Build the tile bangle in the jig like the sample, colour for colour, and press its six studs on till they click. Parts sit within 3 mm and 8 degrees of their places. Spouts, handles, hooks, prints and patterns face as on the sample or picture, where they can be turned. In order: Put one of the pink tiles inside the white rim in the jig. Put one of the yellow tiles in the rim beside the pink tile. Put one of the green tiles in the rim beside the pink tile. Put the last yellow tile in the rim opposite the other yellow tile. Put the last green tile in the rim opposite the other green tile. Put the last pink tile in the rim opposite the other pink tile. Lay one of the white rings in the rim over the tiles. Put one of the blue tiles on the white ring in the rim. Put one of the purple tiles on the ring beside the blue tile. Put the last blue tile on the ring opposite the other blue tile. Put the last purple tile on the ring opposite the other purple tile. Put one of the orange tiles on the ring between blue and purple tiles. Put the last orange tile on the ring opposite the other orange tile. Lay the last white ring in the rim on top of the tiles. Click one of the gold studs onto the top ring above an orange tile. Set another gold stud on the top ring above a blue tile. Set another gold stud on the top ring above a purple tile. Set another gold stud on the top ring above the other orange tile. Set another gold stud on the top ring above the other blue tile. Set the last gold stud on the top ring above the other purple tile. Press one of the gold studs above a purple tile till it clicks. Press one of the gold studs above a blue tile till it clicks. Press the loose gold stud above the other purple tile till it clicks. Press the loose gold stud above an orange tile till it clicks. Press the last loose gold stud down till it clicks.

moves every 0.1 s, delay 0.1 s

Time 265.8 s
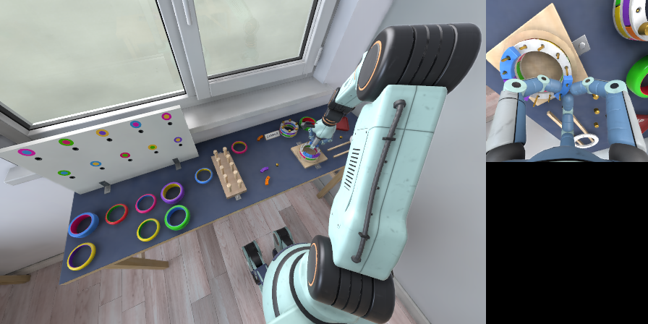C556 R587650376499600506559496580014t500482632i511508631m489508631e561531313

R494478497500497499500t500499500i504502501m496502501
R486474494499493499500i503501501m497501501
R474478488499487499500i503501501
R465486483499482499500i502500501m498500501
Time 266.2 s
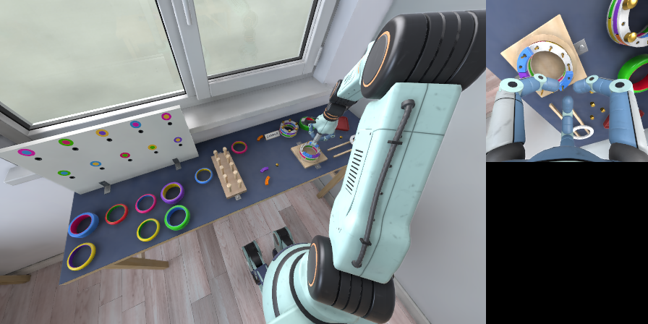C556 R584641375499600505555496583024t500479632i516510631m484510631e558526308

R458492480499478499500
R453496478499476499500
R451498477498475499500
R451499477498474500500
